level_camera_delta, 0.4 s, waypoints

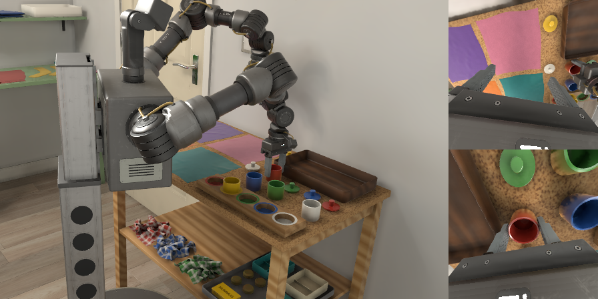R 215 652 1482, 0 100 0, -75 0 -67, 58. L 151 443 1729, 0 100 0, 31 0 -95, 110. Base. Camera 687, 2 36 93, 100 -6 0

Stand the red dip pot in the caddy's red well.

R500489500500500500494 L500500500 B500500500
